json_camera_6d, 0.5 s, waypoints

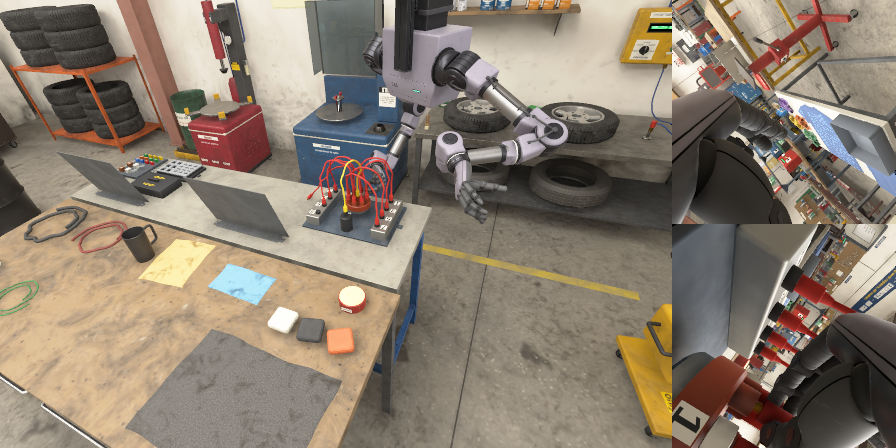R 152 -159 1657, -69 59 -41, 70 44 -56, 11, tips 16 30 124, 21 57 126, 5 56 125, -12 43 56, -28 40 51. L 424 -57 955, 76 49 -43, 63 -70 33, 96, tips 15 12 123, 26 -105 124, 5 -106 125, -16 -106 122, -40 -102 103. Base. Camera 1019, -8 -79 -61
{"right": {"position": [0.152, -0.159, 1.657], "rotation": [0.152, 0.678, 0.719, 0.704, 0.436, -0.560], "gripper": 0.011, "thumb": [0.016, 0.030, 0.124], "index": [0.021, 0.057, 0.126], "middle": [0.005, 0.056, 0.125], "ring": [-0.012, 0.043, 0.056], "little": [-0.028, 0.040, 0.051]}, "left": {"position": [0.424, -0.057, 0.955], "rotation": [0.145, 0.520, 0.842, 0.633, -0.703, 0.325], "gripper": 0.096, "thumb": [0.015, 0.012, 0.123], "index": [0.026, -0.105, 0.124], "middle": [0.005, -0.106, 0.125], "ring": [-0.016, -0.106, 0.122], "little": [-0.040, -0.102, 0.103]}, "base": [0.000, 0.000, 0.000]}

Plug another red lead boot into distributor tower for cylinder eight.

{"right": {"position": [0.151, -0.153, 1.668], "rotation": [0.151, 0.674, 0.723, 0.704, 0.440, -0.558], "gripper": 0.000, "thumb": [0.019, 0.062, 0.111], "index": [0.019, 0.038, 0.117], "middle": [0.005, 0.043, 0.118], "ring": [-0.012, 0.043, 0.056], "little": [-0.027, 0.040, 0.051]}, "left": {"position": [0.424, -0.057, 0.955], "rotation": [0.145, 0.520, 0.842, 0.633, -0.703, 0.325], "gripper": 0.096, "thumb": [0.015, 0.012, 0.123], "index": [0.026, -0.105, 0.124], "middle": [0.005, -0.106, 0.125], "ring": [-0.016, -0.106, 0.122], "little": [-0.040, -0.102, 0.103]}, "base": [0.000, 0.000, 0.000]}
